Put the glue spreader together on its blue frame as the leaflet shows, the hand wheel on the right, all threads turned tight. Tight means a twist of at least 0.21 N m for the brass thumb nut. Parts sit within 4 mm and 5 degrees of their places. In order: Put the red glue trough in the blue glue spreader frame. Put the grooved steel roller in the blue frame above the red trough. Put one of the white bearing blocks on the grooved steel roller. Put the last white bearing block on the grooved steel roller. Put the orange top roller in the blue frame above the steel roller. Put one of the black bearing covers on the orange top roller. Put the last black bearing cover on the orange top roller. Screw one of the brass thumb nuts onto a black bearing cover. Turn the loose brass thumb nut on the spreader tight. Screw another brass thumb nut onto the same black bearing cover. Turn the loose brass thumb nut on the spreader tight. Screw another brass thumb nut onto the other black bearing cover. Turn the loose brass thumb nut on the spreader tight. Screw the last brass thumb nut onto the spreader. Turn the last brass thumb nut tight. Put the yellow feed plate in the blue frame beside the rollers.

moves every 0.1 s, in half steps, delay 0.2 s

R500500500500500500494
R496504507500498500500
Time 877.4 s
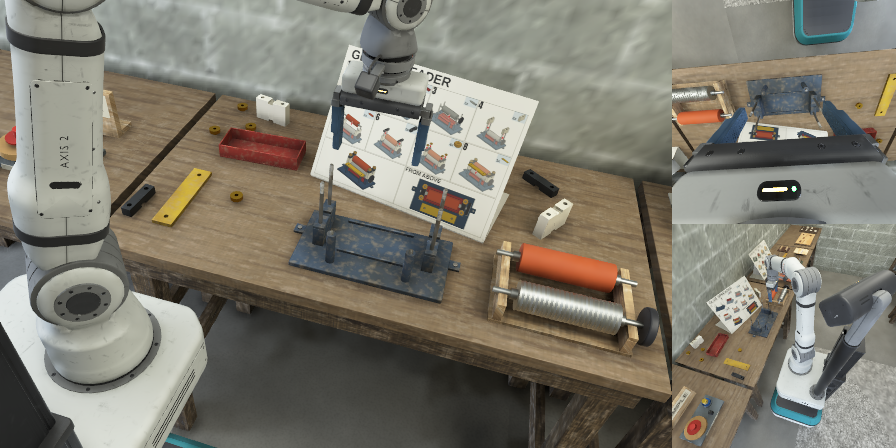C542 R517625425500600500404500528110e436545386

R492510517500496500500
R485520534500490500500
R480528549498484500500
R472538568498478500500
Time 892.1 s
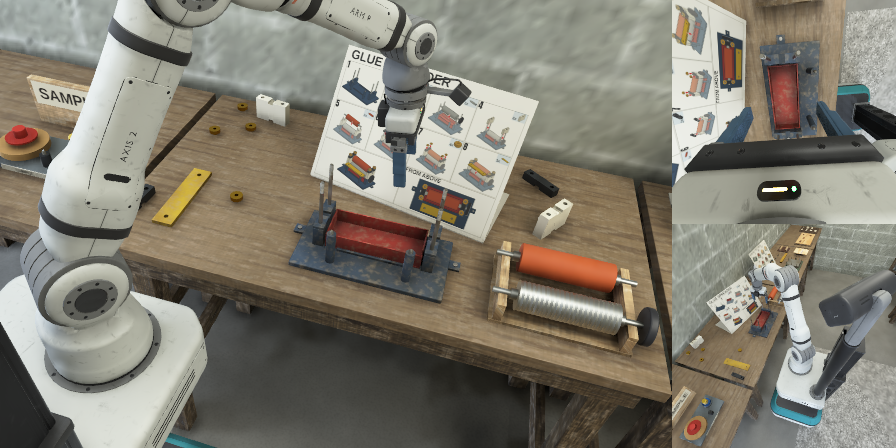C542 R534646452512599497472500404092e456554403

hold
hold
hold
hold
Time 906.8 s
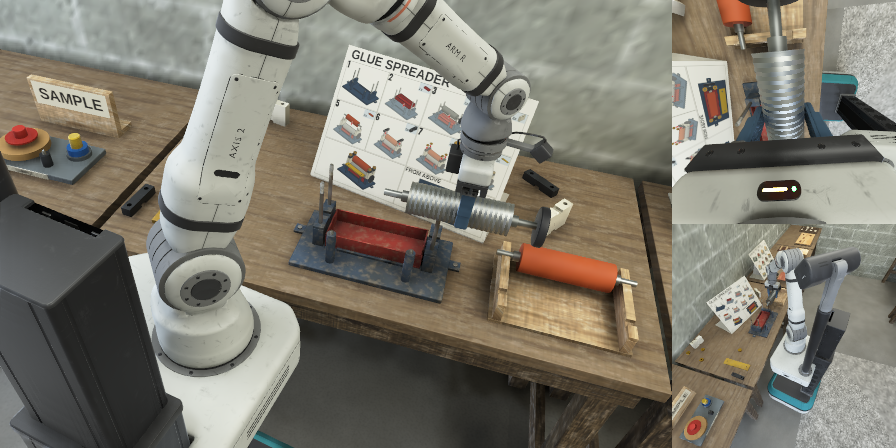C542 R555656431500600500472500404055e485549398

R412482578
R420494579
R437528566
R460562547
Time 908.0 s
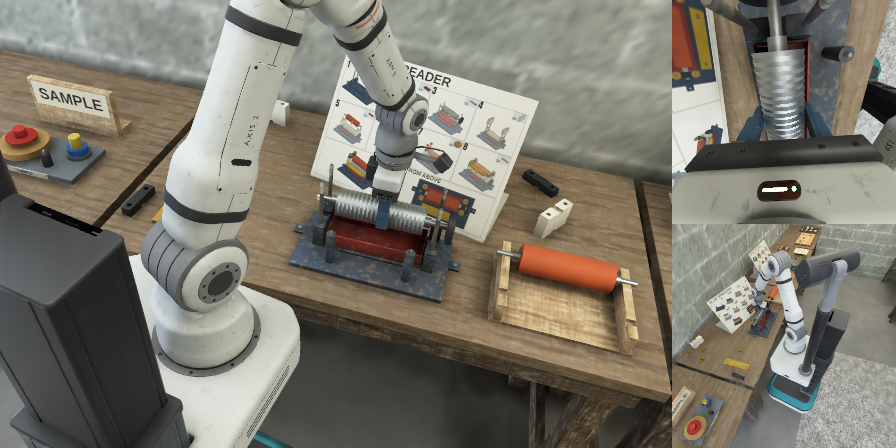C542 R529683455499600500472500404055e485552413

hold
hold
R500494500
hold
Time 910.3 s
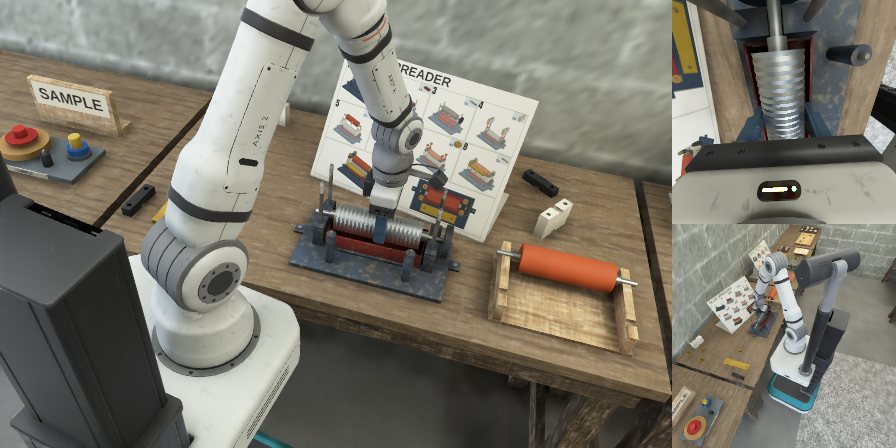C542 R528691454500600500472500404055e490555417

hold
R500500500500500500513
hold
hold
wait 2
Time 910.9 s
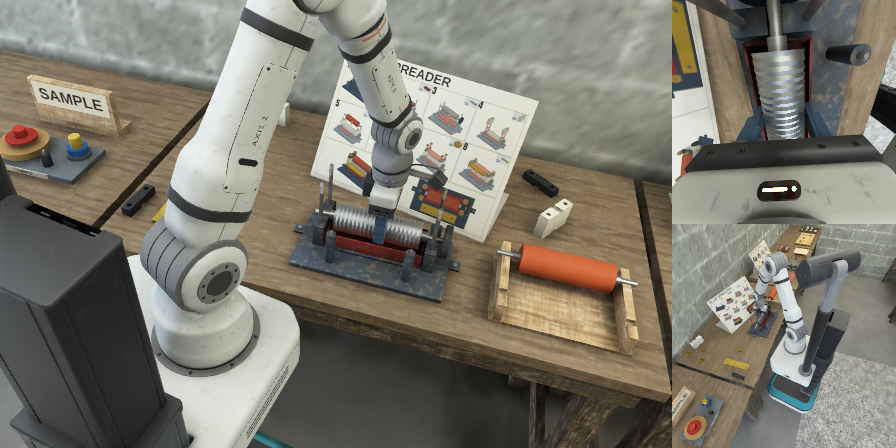C542 R528691454500600500472500404060e490555417

hold
hold
hold
hold
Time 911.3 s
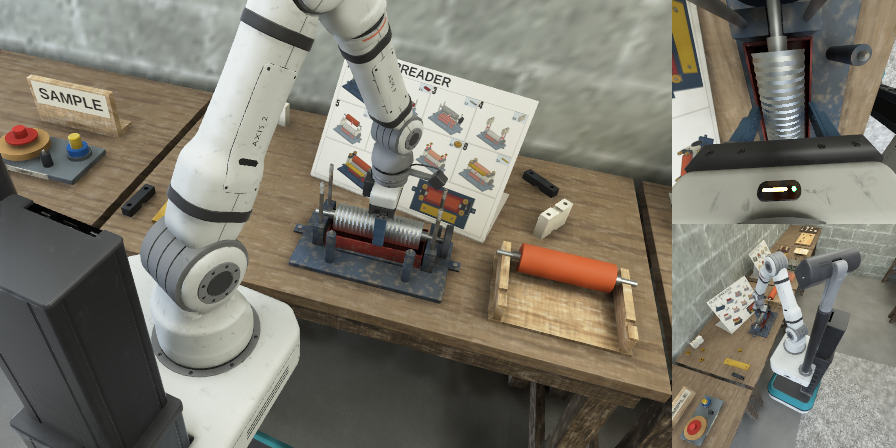C542 R528691454500600500472500404068e490555417

R500486500
R500468500500500500478
R500444500
R500426498500502500500
R507406497502514502500
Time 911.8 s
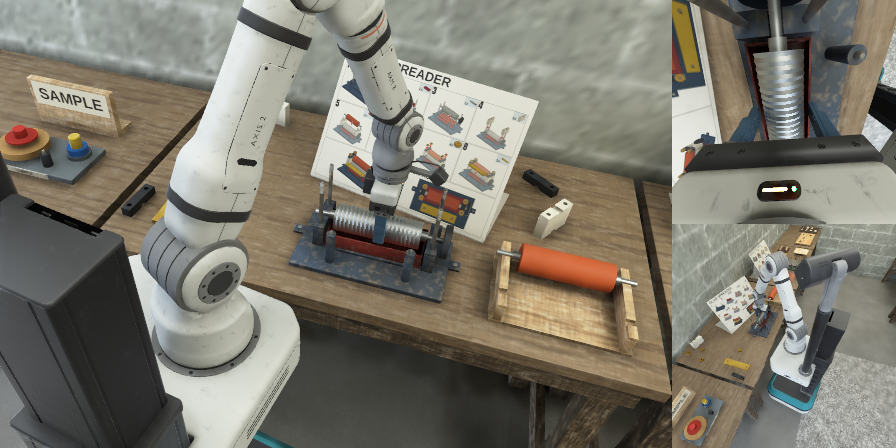C542 R528688454500600500472500404068e488554416

R517396495501530504500
R544400493501544504500
R569416492501554504500
R593442495503560507500
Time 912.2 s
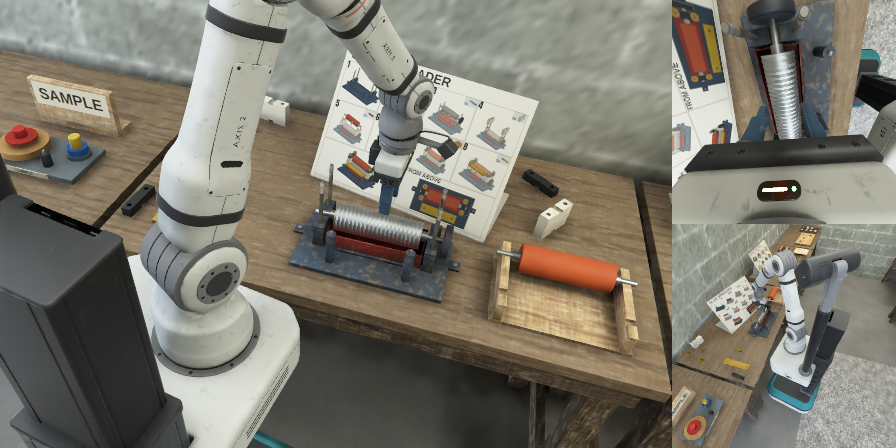C542 R530670453499600501463501407046e479548406

R607466498505566507500
R616488504505568505500
R617500508505572503500
R616512514505574503500
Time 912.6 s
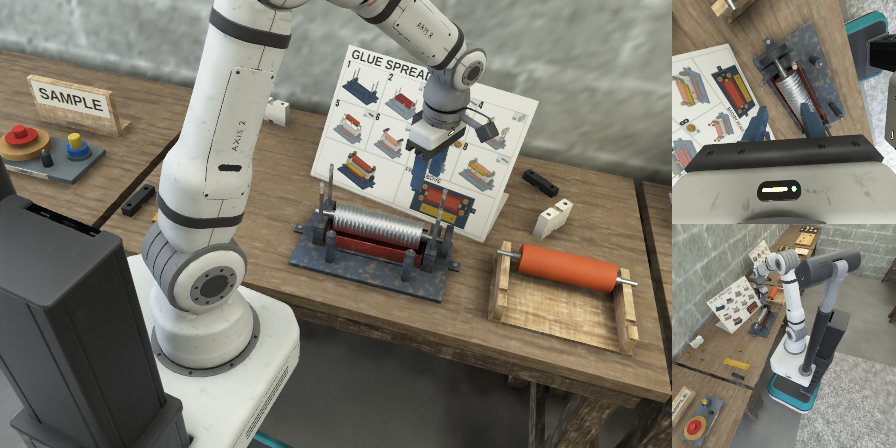C542 R550656452496600505424500435046e488551406

R615518518506576501500
R616526522506574499500
R613528528508574500500
R610534531508574500500
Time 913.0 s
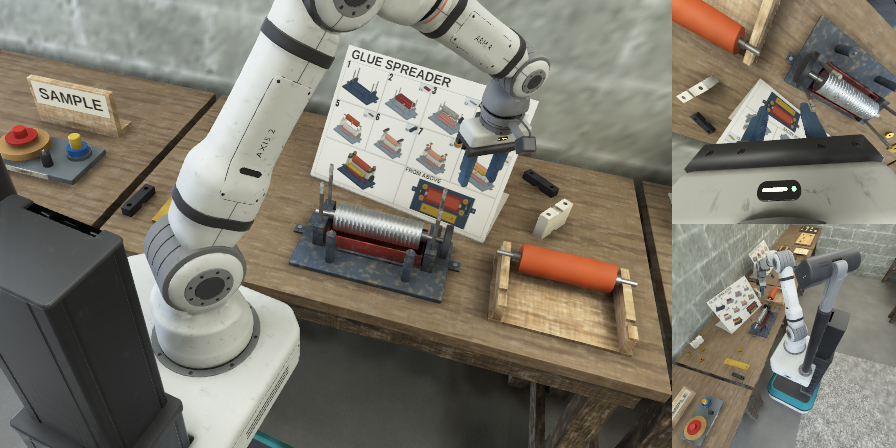C542 R571658455497599510403499475046e500557409

R610538533507574497500
R607542537507570495500
R604544542507566495500
R601550546505562495500
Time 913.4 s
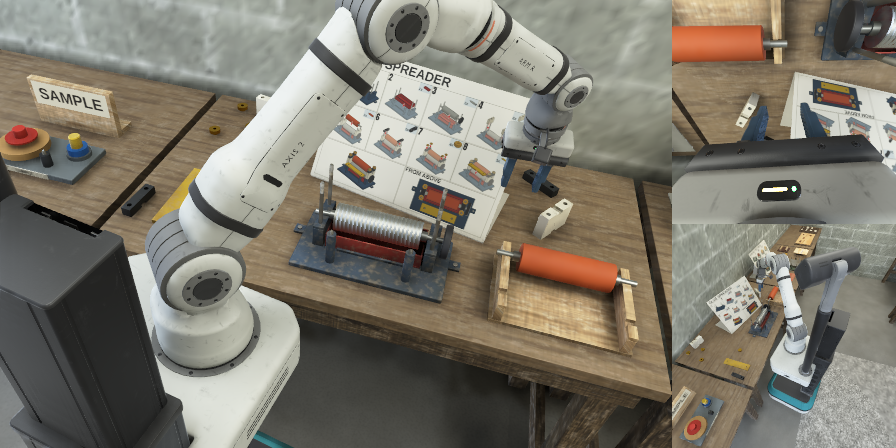C542 R593665461503599514404499527046e515569414

R593554546505556495500
R575554542503544495500
R553550531503534496500
R530542521503520496500
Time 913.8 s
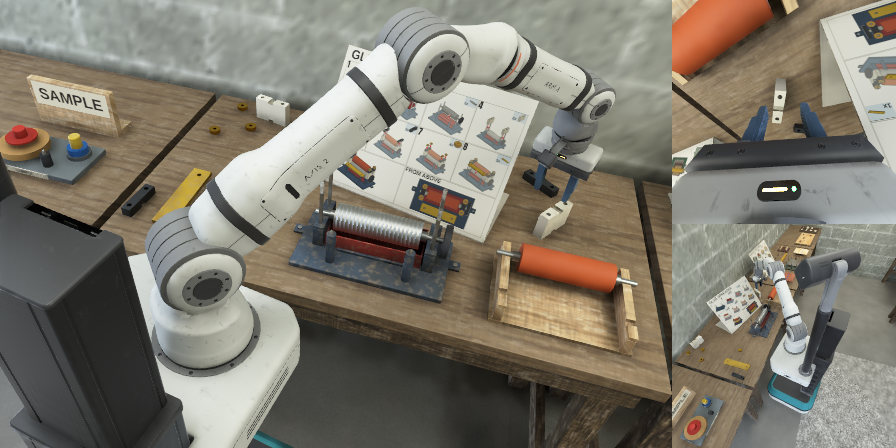C542 R614675469512598514425499566046e529585421

R514534511503510496500
R503520505500504498500
R500512502
R500504500
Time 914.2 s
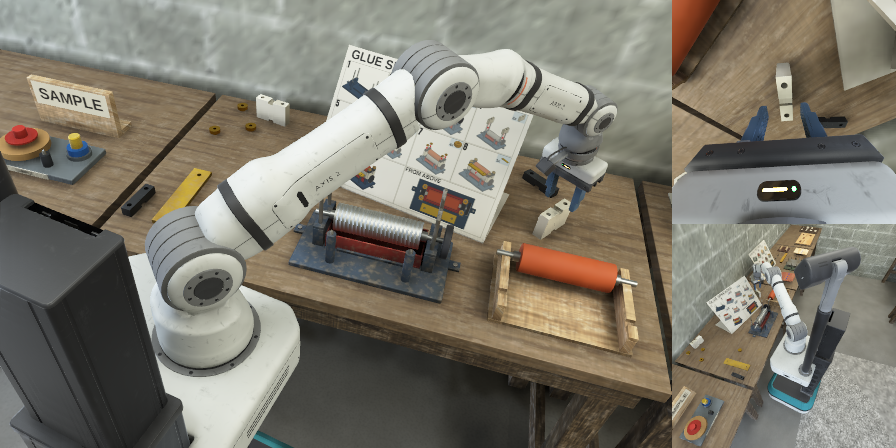C542 R621684474516598514437499578046e534596425

hold
hold
hold
R500514502
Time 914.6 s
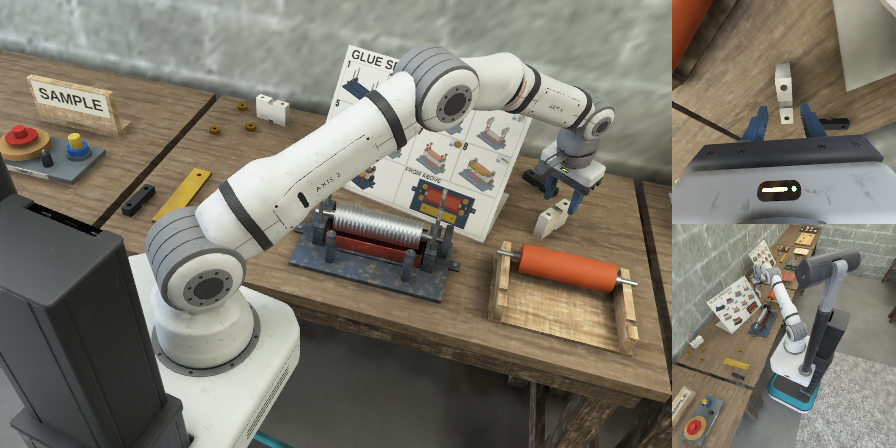C542 R621685474516598513438500578046e534596425

R499526504
R499534504
R499530504
R498522502
